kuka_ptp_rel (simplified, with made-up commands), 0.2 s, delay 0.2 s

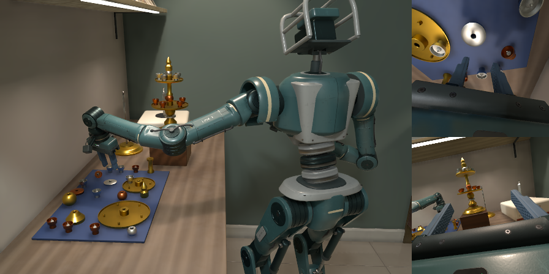R joints 2 24 -53 133 -16 -3 -148, 305 74 212, 46 80 38, 87 -50 1, 110. L joints -22 69 52 58 -105 101 85, 252 717 72, 21 -19 -96, 76 65 4, 42. Torso joints 401. Base. Camera -1004 775 577, 90 -32 -31, -33 -94 0

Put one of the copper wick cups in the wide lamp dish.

L: PTP_REL {A1 2.00, A2 -0.45, A3 0.39, A4 -2.29, A5 1.08, A6 -1.65, A7 4.67}
